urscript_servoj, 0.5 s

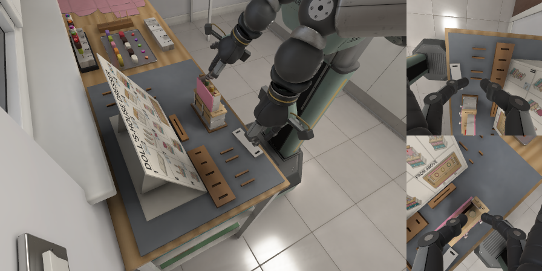R joints 130 -8 -117 116 -73 14 -27, 445 -30 996, 34 -33 -88, -63 -78 5, 21, tips 0 -20 145, 23 102 130, 0 19 147, -23 98 133. L joints 135 47 -132 121 -69 21 -23, 459 270 1010, 0 0 -100, 100 0 0, 18, tips 0 19 145, 23 -103 129, 0 -17 147, -23 -103 129. Torso joints 717. Base. Camera 761 483 1471, -30 -50 -81, -89 46 5
servoj([2.2662, -0.1387, -2.0370, 2.0322, -1.2743, 0.2421, -0.4696]) # right
rq_move(212) # right
set_thumb([0.000, -0.020, 0.145]) # right
set_index([0.023, 0.102, 0.130]) # right
set_middle([0.000, 0.019, 0.147]) # right
set_ring([-0.023, 0.098, 0.133]) # right
servoj([2.3566, 0.8132, -2.3038, 2.1135, -1.2112, 0.3724, -0.3930]) # left
rq_move(219) # left
set_thumb([0.000, 0.019, 0.145]) # left
set_index([0.023, -0.103, 0.129]) # left
set_middle([0.000, -0.017, 0.147]) # left
set_ring([-0.023, -0.103, 0.129]) # left
set_torso([0.717])
set_base([0.000, 0.000, 0.0000])

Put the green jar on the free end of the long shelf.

servoj([2.2768, -0.0515, -1.9906, 2.2490, -1.1195, 0.0330, -0.7607]) # right
rq_move(183) # right
set_thumb([0.000, -0.028, 0.145]) # right
set_middle([0.000, 0.026, 0.147]) # right
set_ring([-0.023, 0.102, 0.129]) # right
servoj([2.3540, 0.8118, -2.3050, 2.1093, -1.2099, 0.3722, -0.3957]) # left
set_index([0.023, -0.102, 0.130]) # left
set_middle([0.000, -0.016, 0.147]) # left
